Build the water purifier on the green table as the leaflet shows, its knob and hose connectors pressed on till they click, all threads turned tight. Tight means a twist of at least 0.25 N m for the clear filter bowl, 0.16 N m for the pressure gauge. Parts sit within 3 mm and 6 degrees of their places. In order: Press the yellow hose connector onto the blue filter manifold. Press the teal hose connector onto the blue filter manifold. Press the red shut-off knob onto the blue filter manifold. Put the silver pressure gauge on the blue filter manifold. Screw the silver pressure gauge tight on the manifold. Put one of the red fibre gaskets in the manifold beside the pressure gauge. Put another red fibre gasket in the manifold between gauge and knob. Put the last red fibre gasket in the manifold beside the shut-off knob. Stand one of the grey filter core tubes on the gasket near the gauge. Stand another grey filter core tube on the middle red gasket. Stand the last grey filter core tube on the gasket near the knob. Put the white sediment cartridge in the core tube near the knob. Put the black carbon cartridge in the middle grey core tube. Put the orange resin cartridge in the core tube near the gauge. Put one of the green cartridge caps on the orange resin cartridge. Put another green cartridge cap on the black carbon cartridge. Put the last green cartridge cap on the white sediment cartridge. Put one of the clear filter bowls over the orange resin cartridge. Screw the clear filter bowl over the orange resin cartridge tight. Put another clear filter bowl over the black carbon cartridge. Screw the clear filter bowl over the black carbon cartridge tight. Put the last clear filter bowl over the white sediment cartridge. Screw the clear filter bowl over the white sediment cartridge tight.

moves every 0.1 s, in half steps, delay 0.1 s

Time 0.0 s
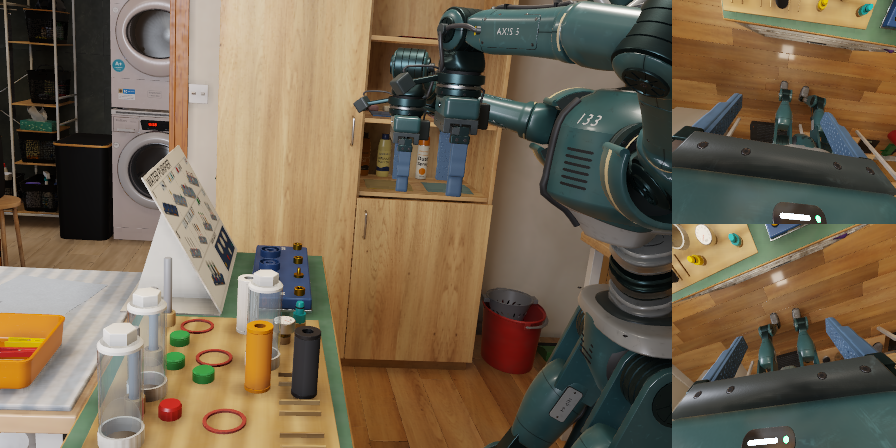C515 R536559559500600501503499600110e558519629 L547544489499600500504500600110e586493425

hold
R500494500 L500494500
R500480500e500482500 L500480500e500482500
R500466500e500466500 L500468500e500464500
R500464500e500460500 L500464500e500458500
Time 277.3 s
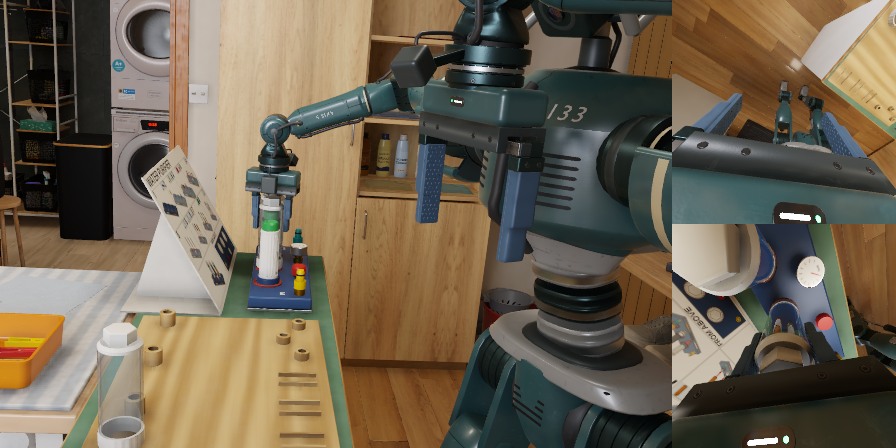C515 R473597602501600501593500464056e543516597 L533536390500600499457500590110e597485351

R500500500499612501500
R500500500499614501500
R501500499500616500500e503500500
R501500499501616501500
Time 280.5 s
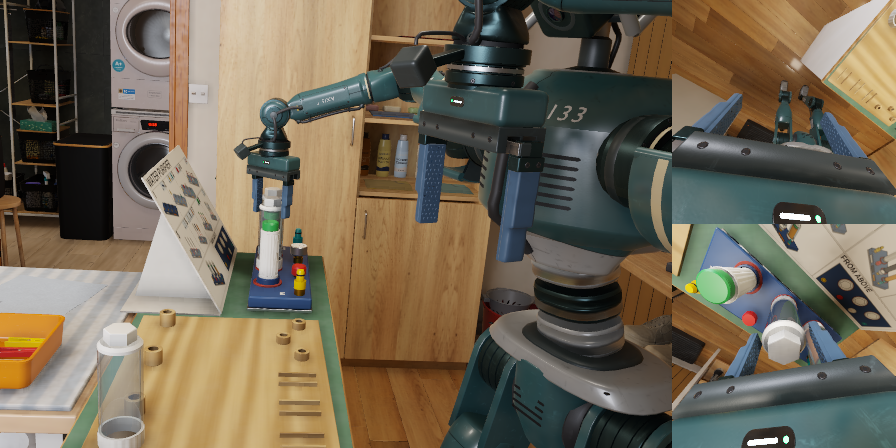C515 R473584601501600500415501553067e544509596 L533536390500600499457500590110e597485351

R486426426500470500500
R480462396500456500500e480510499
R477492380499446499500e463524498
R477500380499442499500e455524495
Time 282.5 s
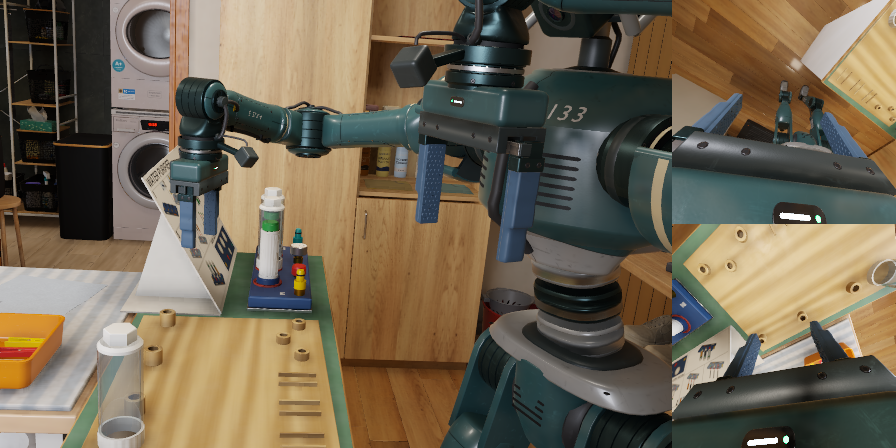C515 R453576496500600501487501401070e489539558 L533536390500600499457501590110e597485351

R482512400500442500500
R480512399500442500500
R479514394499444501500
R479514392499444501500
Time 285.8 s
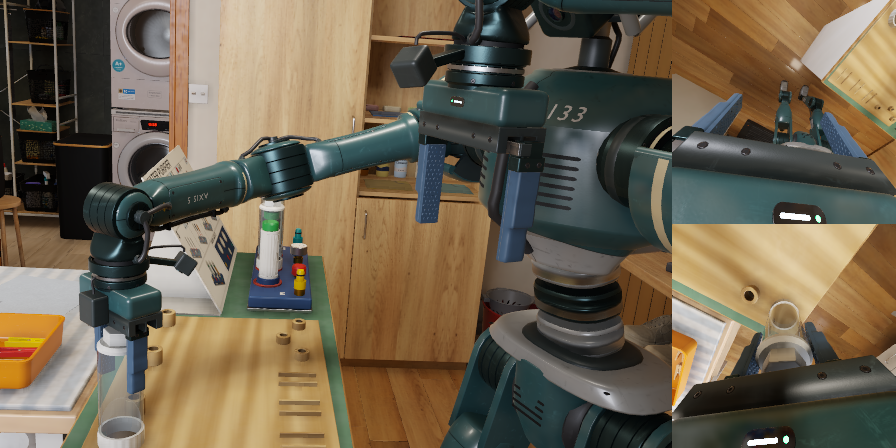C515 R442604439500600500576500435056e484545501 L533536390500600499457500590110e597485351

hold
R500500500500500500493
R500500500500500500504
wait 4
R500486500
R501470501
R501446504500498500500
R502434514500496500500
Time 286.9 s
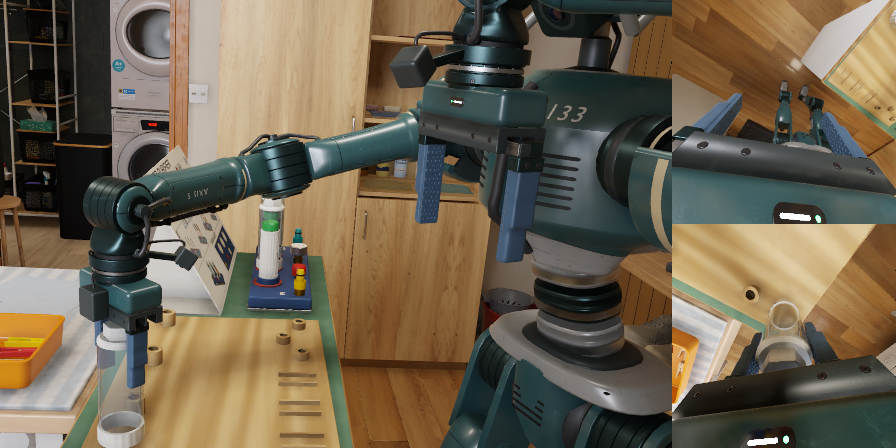C515 R442600439500600500576500435056e483543502 L533536390500600499457500590110e597485351

R508426536500490500500
R514432563500484500500
R519448583500476500500
R521464594500472497500
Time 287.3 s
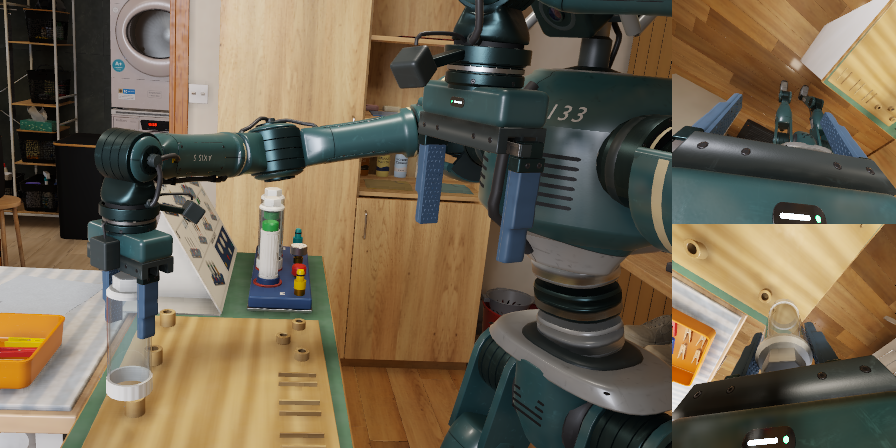C515 R444586449499600500582501443056e480539517 L533536390500600499457500590110e597485351

R523472599500468497500
R522472601501466499500
R523472599501466499500
R524470597501464499500
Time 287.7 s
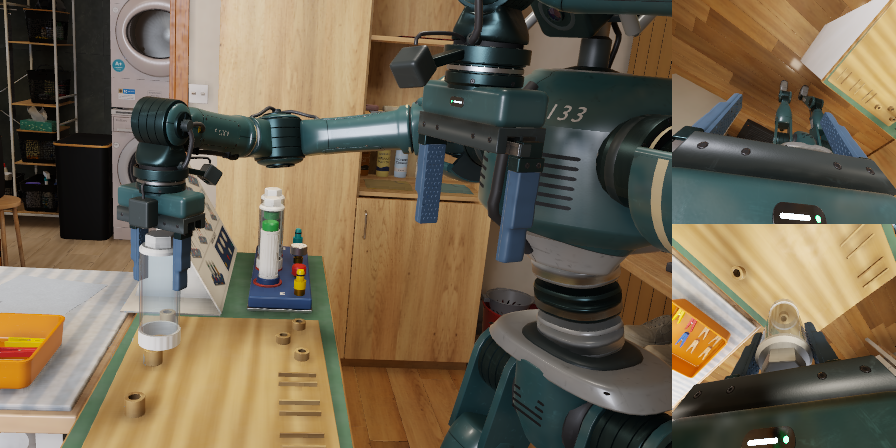C515 R449579470499600500593501463056e481537538 L533536390500600499457500590110e597485351

R523472596501462499500
R521474594501462499500
R520474593500464497500
R520474590499464499500
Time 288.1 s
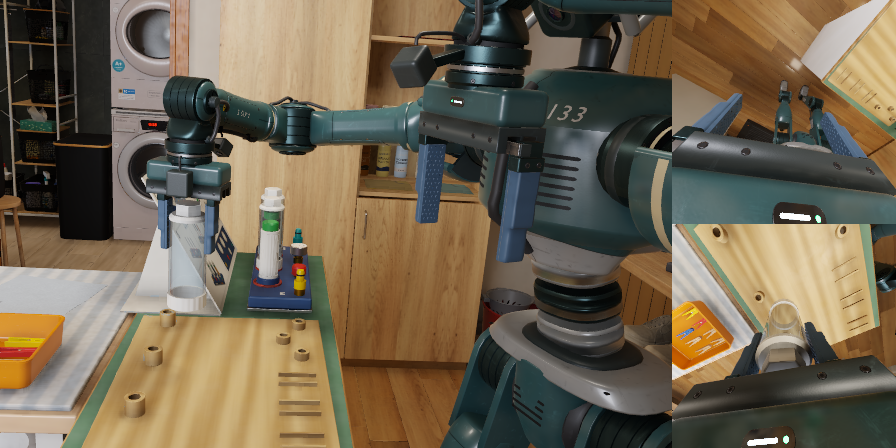C515 R454572492500600501600500493056e488534557 L533536390500600499457500590110e597485351

R522474589500464500500
R522474589501464499500
R520472587501464499500
R519472589500464500500
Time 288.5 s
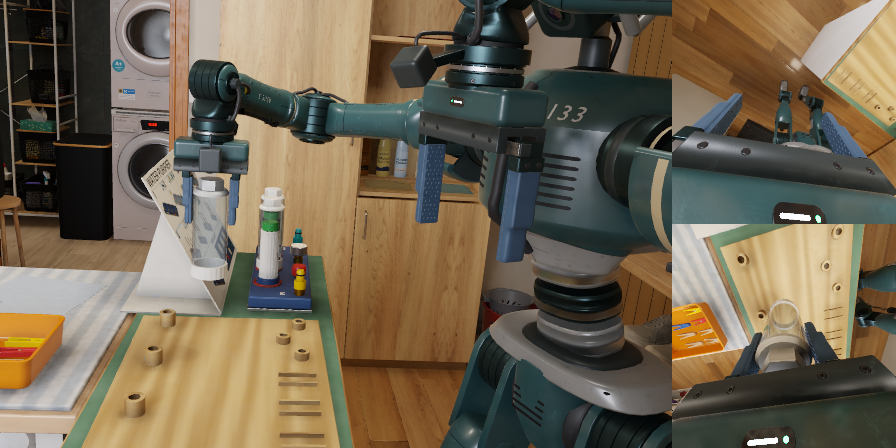C515 R458568509500600501599500517056e498530572 L533536390500600499457500590110e597485351

R519474589500464500500
R520474587500464500500
R520472590501464499500
R521472592501464499500
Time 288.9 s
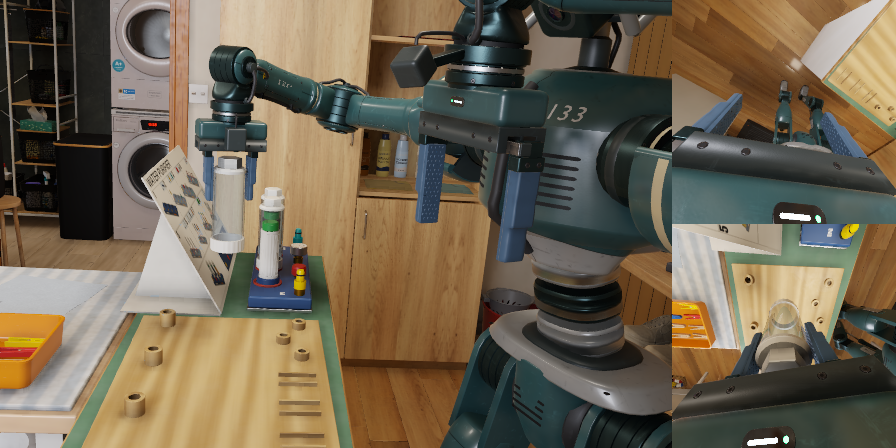C515 R463562528500600500591500542056e511525584 L533536390500600499457500590110e597485351

R523472593500464500500
R521472594500464500500
R520470596500464500500
R521472597501464499500
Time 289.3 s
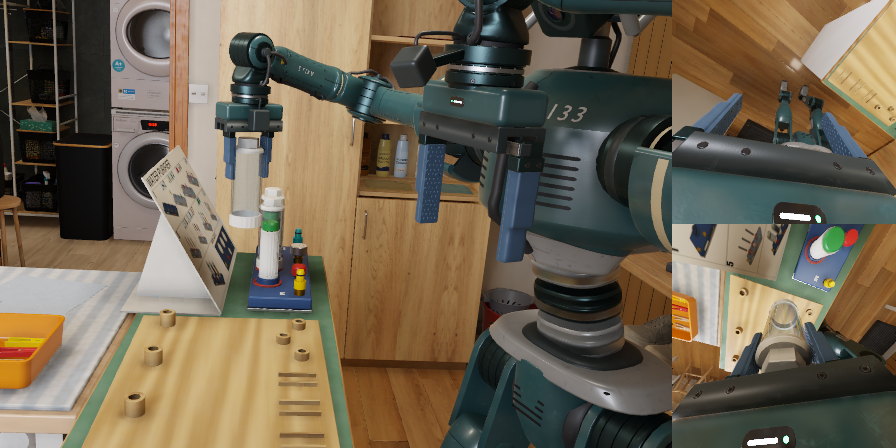C515 R467556548500600500576499565056e526521593 L533536390500600499457500590110e597485351

R523476599501466499500
R523482596500470500500
R520492587500474500500
R517500574501478501500
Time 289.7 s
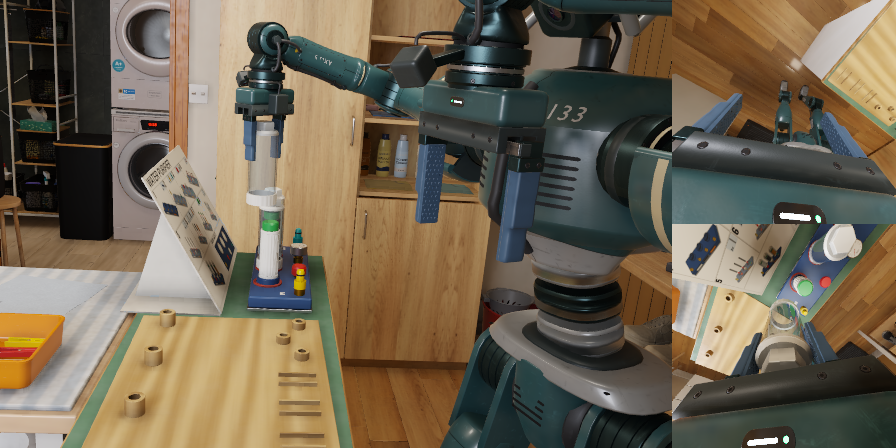C515 R472551568501600500559500581056e539517596 L533536390500600499457500590110e597485351

R512506554503484500500
R507506534500490500500
R504504516e511490500
hold
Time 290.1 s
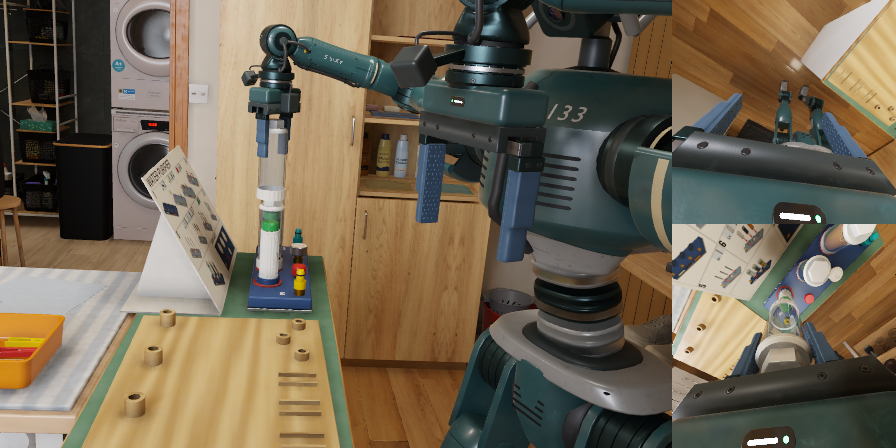C515 R475553579501600500550500586056e545515597 L533536390500600499457500590110e597485351

hold
hold
hold
hold
R501510499
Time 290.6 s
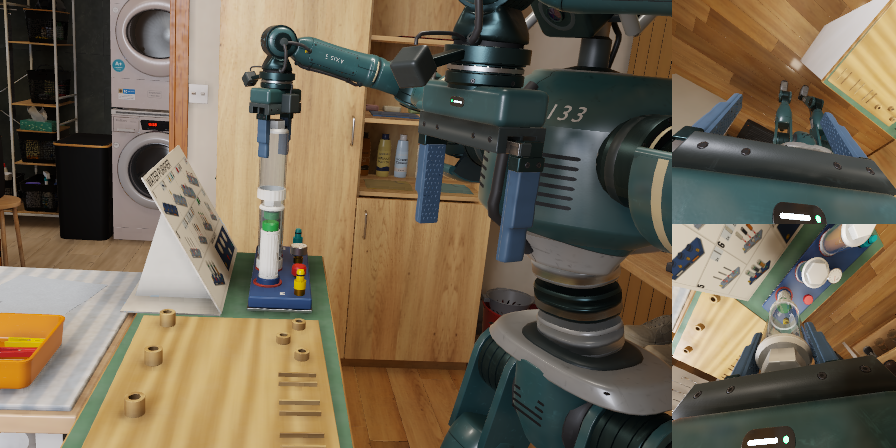C515 R475553579501600500550500586056e545515597 L533536390500600499457500590110e597485351

R501524499
R501540499501500501500
R501548499
R501544499
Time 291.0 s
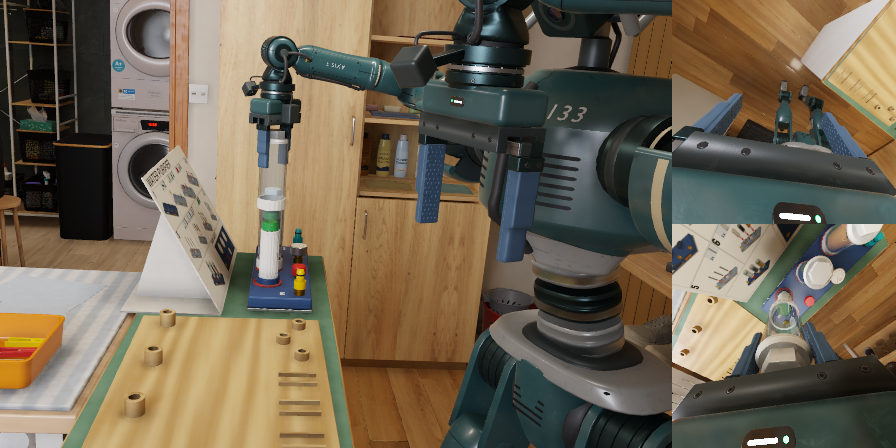C515 R475562578500600501550500586056e547514597 L533536390500600499457500590110e597485351

R500538500
R500540500
R500548500
R500556500
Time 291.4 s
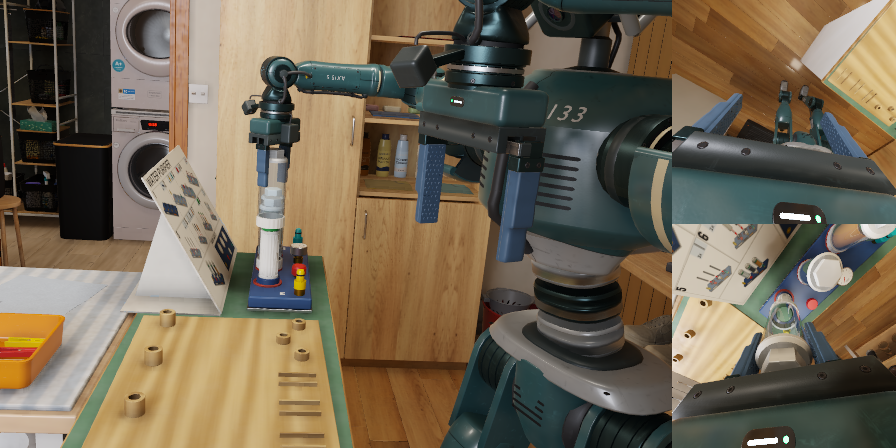C515 R475570578500600500550500586056e547514597 L533536390500600499457500590110e597485351

R500562500
R500566500e492508500
R500566500
R500560500
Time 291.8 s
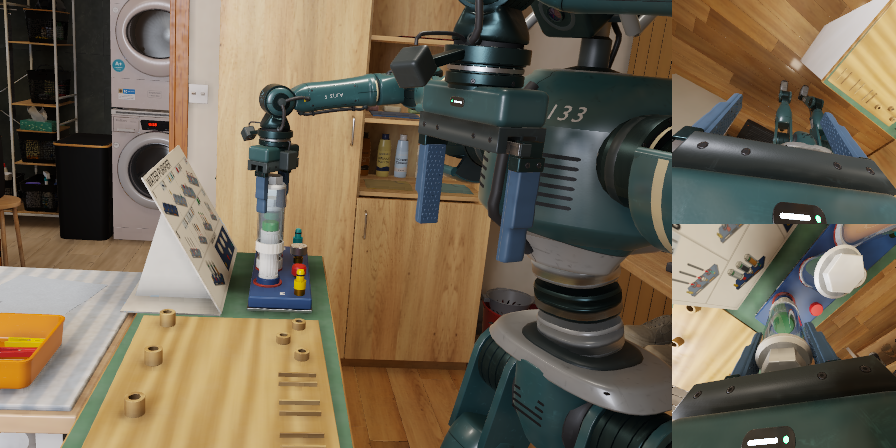C515 R475586578500600500550500586056e546515597 L533536390500600499457500590110e597485351

R500554500
R500540500
R500528500
R500518500
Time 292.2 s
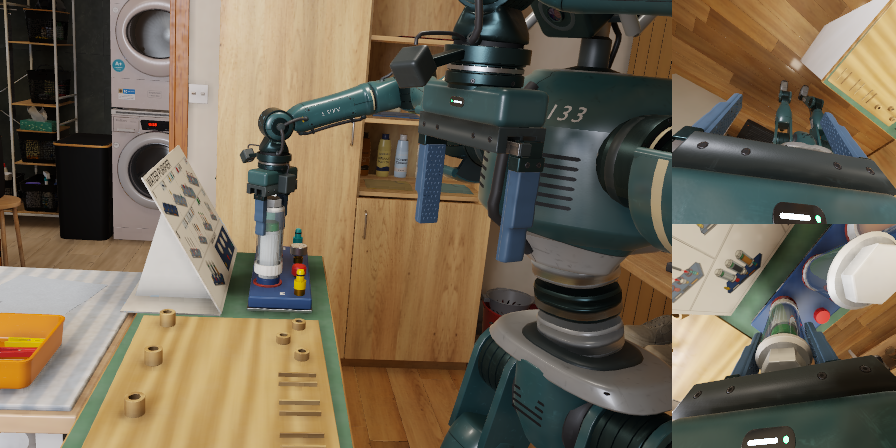C515 R475593578500600500550500586056e544515597 L533536390500600499457500590110e597485351

R500512500500508500500
R500506500500548500500
R500502500500590500500e497504500
R500500500500612500500
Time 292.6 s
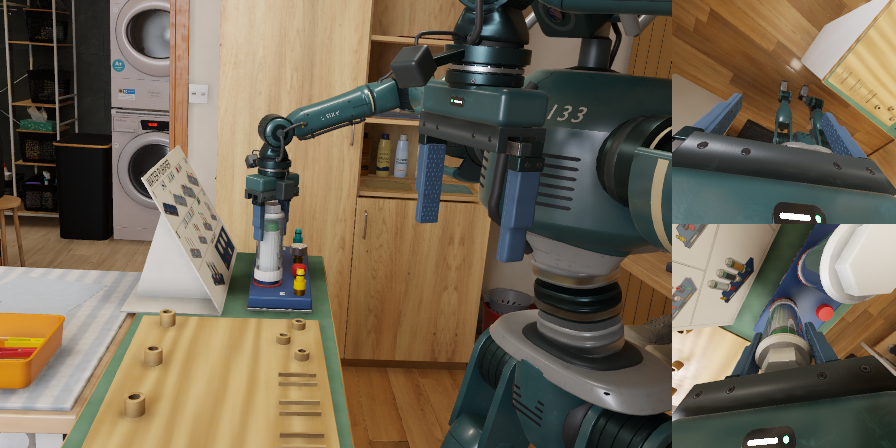C515 R475595578500600500576500565056e543515597 L533536390500600499457500590110e597485351

R500500500499614501500
R500500500499616501500
R500500500499618501500e500502500
R500500500499618501500
